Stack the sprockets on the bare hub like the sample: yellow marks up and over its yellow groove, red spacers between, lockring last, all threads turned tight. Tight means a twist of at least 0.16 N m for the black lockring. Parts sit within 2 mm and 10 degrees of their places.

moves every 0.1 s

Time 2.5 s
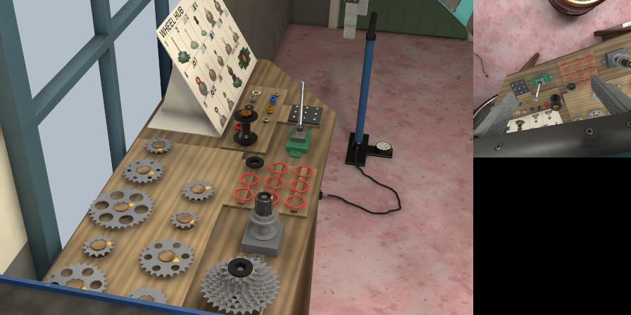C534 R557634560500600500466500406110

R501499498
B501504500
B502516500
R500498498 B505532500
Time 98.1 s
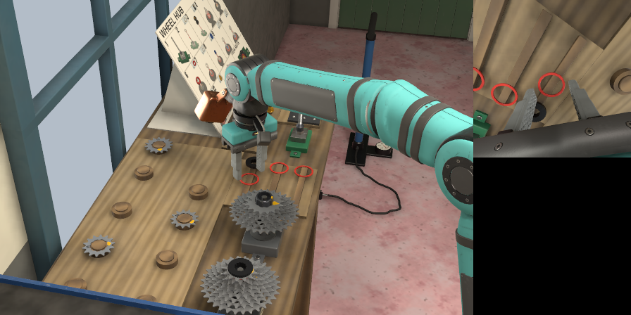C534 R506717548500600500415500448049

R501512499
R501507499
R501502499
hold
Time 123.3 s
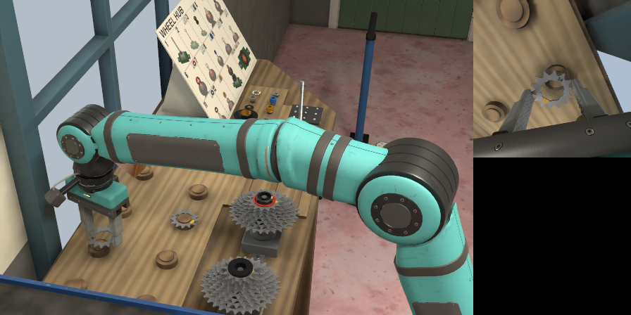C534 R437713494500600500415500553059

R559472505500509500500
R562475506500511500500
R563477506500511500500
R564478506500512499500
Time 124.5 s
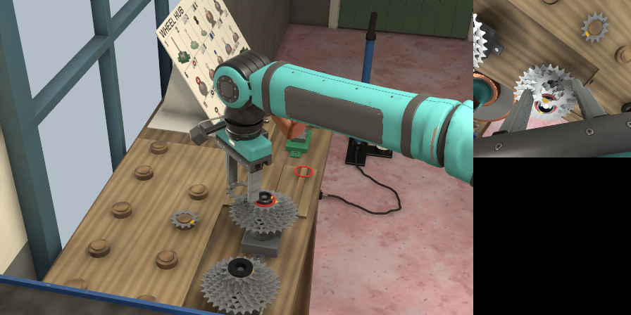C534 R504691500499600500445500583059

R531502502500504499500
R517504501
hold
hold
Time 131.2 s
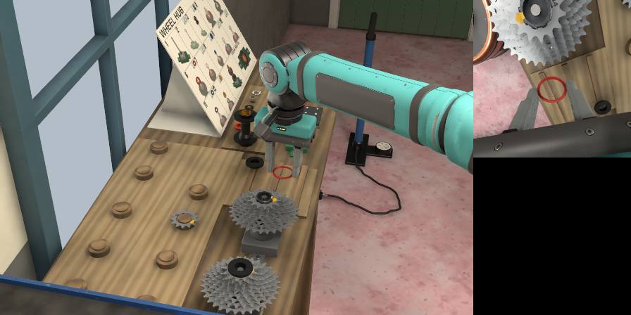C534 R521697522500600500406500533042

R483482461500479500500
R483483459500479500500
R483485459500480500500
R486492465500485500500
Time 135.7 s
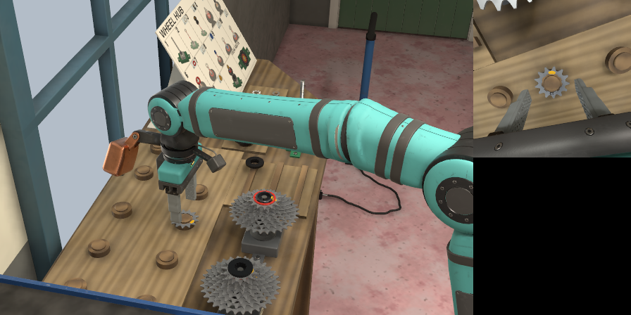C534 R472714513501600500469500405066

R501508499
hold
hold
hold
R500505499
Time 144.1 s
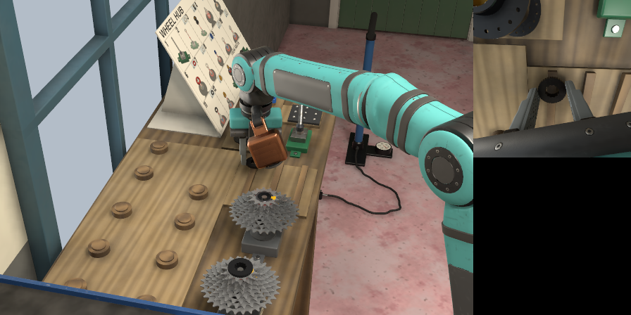C534 R509718562500600500600500502040

R501487492
R501476484
R502466467
R502466454
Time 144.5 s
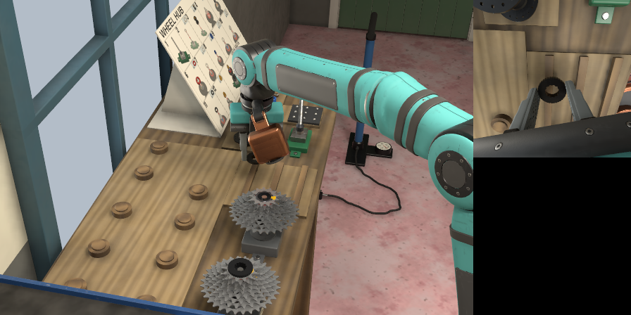C534 R510711555500600500600500502040

R503466443
R503468440
R503470439
R503471439
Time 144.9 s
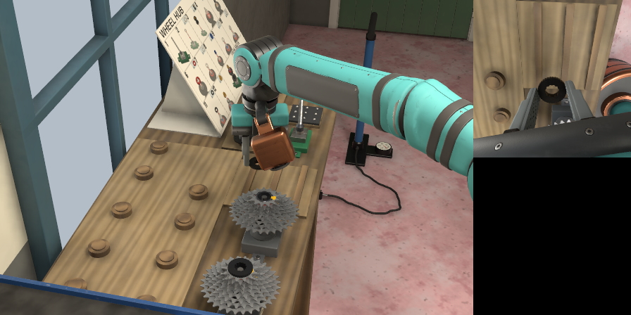C534 R510700534500600500600500502040

R503472438
R503473438
R503476441
R503481445
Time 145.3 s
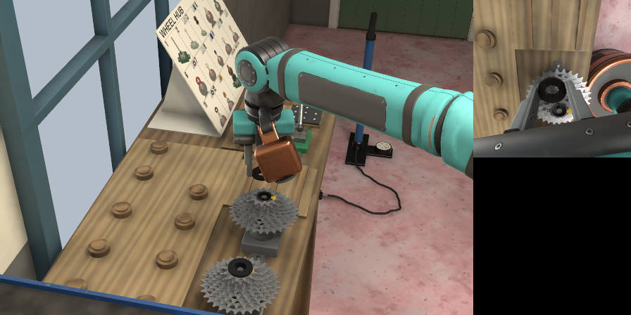C534 R511691512500600500600500502040

R502490456
R502499468
R501503483
hold
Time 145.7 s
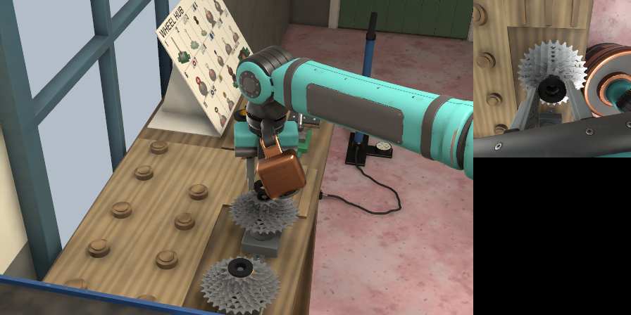C534 R512690502500600500600500502040

hold
hold
R501504499
R501509498500500501500
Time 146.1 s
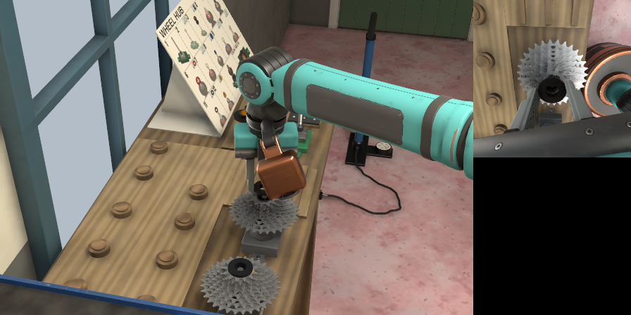C534 R512691502500600500600500502040

R501511498
R501507499
hold
hold
hold
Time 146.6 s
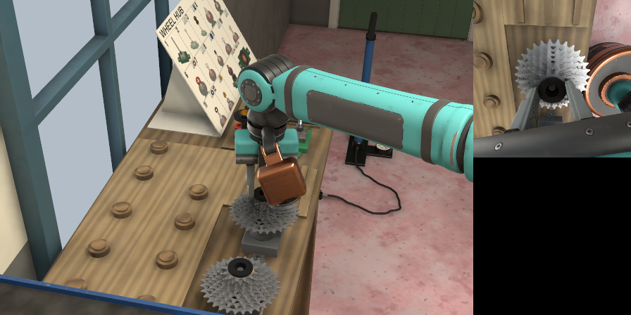C534 R512694501499600499600501502040

R501500499500523500500
R501500499500546500500
R501500499500562500500
R501500499500565501500
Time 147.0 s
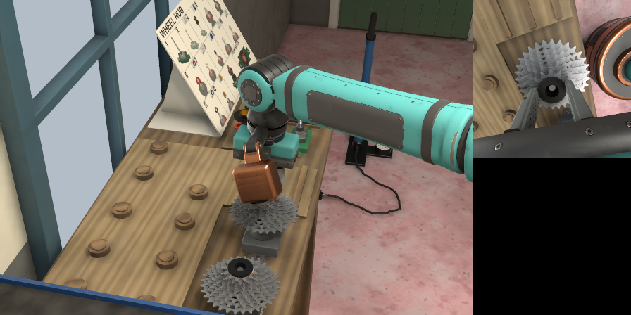C534 R512694501499600500591501459040

R501500499500565501500
R501500499500566501500
R501500499500565501500
R501500499500565501500
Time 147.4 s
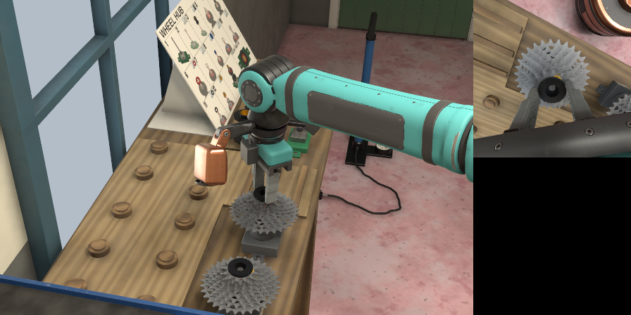C534 R512694501499600500533501406040

R502500499500565500500
R502500499500566500500
R502499499500566500500
R502499499500566500500
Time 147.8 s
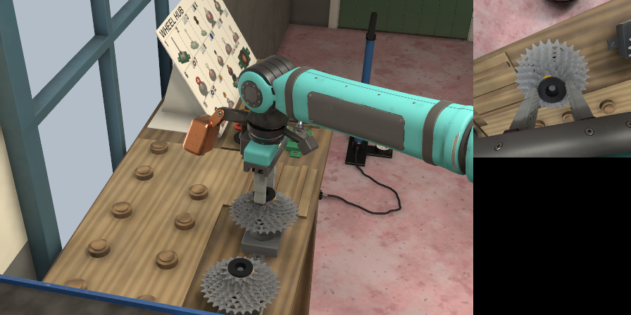C534 R512694501499600501454501411040

R501499499500565500500
R501499498500565500500
R501499498500565500500
R501499498500566500500
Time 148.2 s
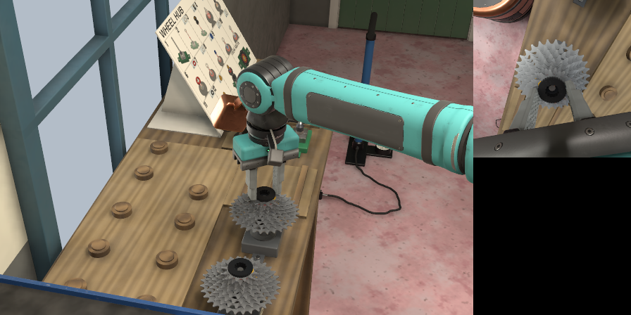C534 R512694501500600501404501473040

R501499498500566500500
R501499498500565500500
R501499498500565500500
R501499498500565500500
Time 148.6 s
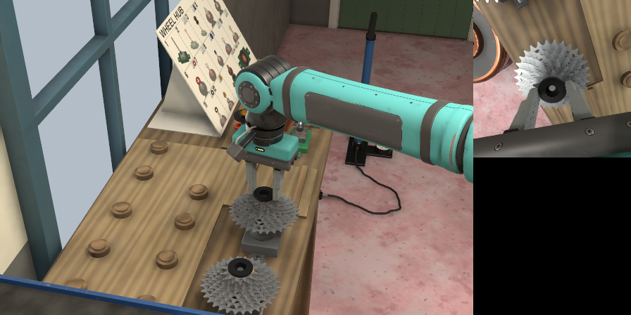C534 R512694501501600501414500552040

R501499498500566501500
R501499498500565501500
R501499499500565500500
R501499499499565500500
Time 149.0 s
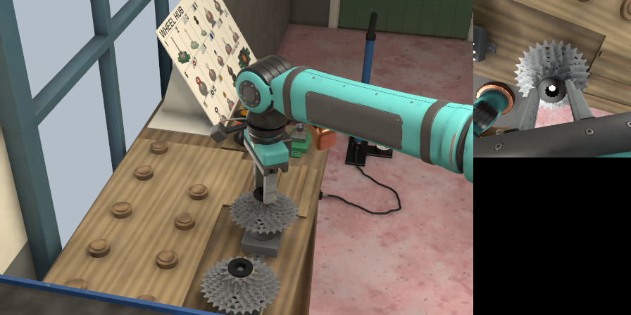C534 R512694501501600500479500598040

R501499499499566500500
R500499499499562500500
R500499499499542500500
R500499499499520500500
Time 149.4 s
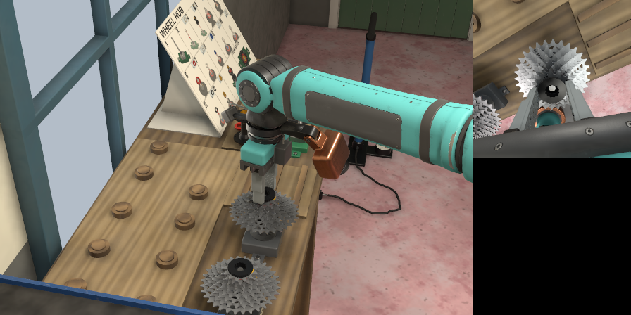C534 R512694501501600499551500586040

hold
hold
hold
R501499499500500500510
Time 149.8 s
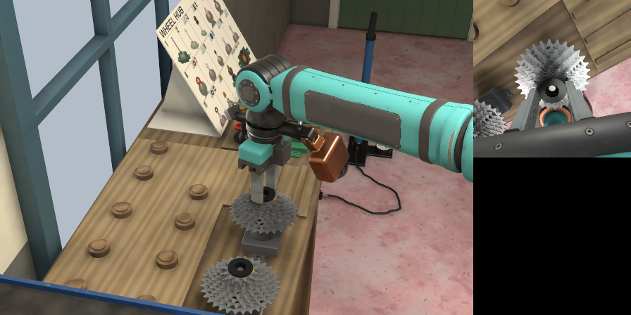C534 R512694501501600499555500584040

R501499499500500500507
hold
hold
R501499499500488501500
R501498499501466501500
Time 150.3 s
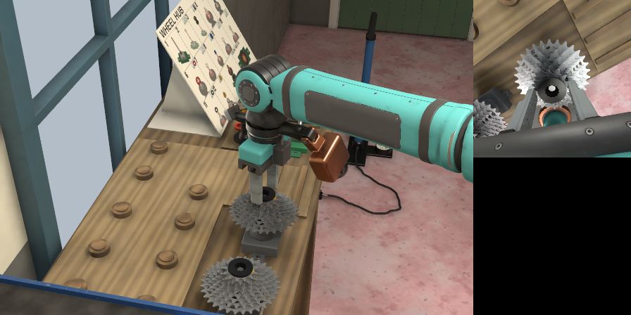C534 R512694501501600499552500585047

R501498499501446501500
R501498499501437501500
R500499499501435500500
R501499499501435500500
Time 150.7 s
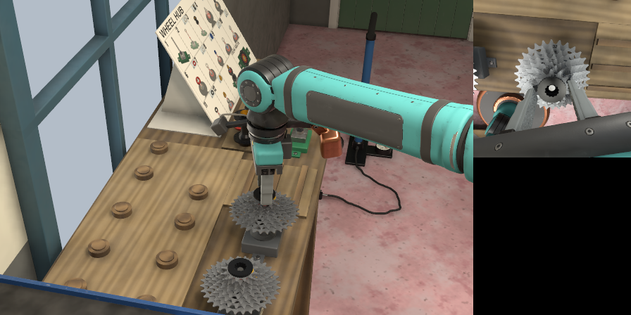C534 R512694501500600500483500599047

R501499499501434500500
R501499499500434500500
R500499499500434500500
R500499499500435500500
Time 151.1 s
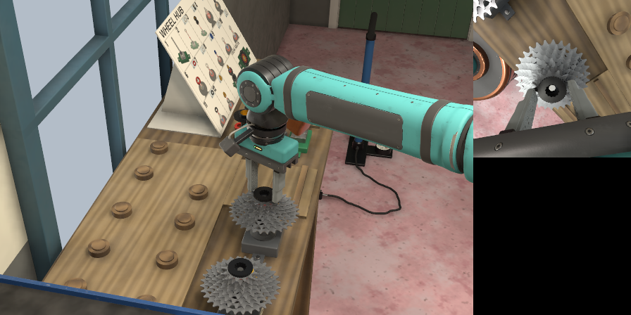C534 R512694501500600500416500554047

R501498499500435500500
R501498499500435501500
R501499499500435501500
R501499499500435501500
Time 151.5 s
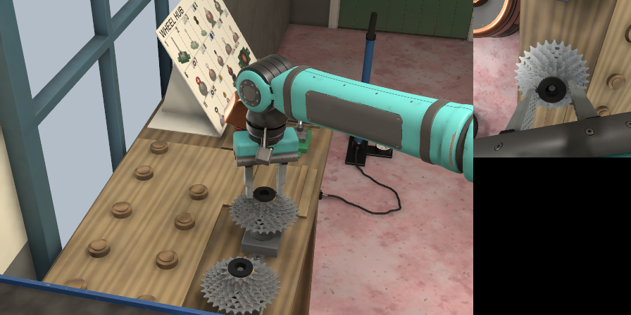C534 R512694501500600500403500475047

R501499499501435500500
R501498499501435500500
R501499499500435500500
R501499499500435500500
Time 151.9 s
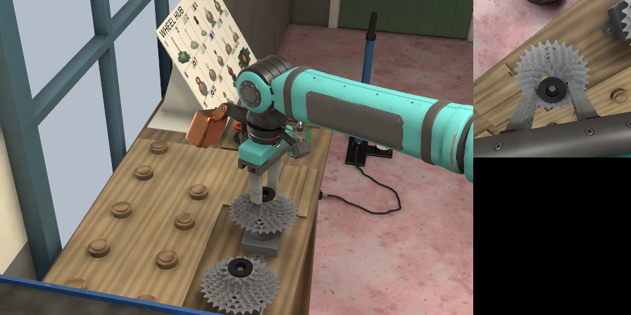C534 R512694501500600501452501412047

R501499499500434500500
R500499499500434500500
R500498499500435500500
R500499499499435500500
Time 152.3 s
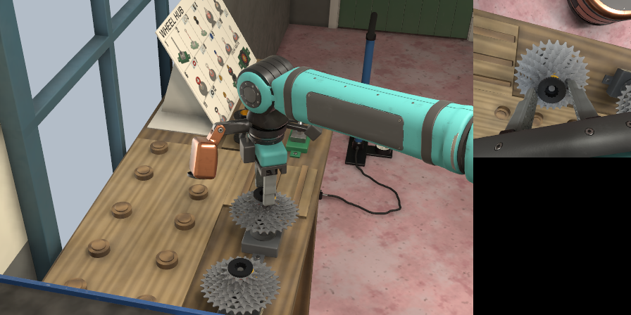C534 R512694501500600501522501402047

R501499499500435500500
R501499499500435500500
R501499499500435500500
R501498499500435499500
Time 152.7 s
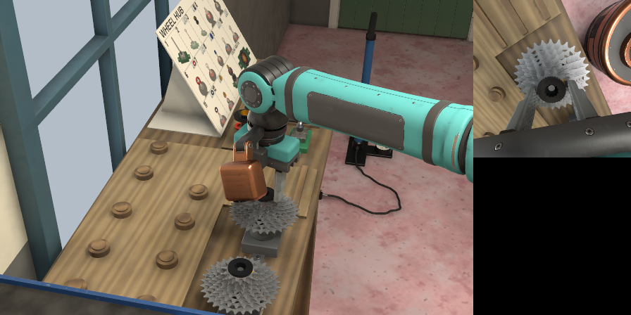C534 R512694501499600500591501458047

R501499500500434499500
R500499500500434500500
R500499499500447500500
R500499499500469500500
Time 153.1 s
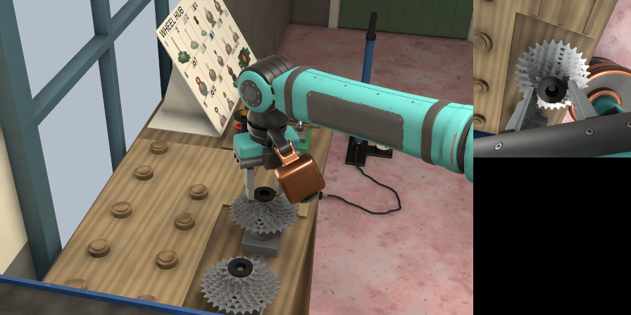C534 R512694501499600500593501536047

hold
R501499499
hold
hold
R501498499500500500482
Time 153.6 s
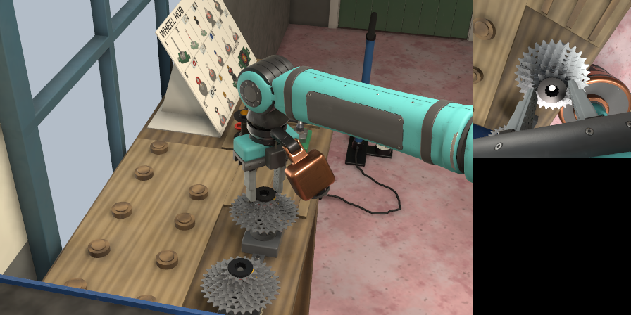C534 R512694501500600500589500545047

hold
hold
hold
R501499499500513500500
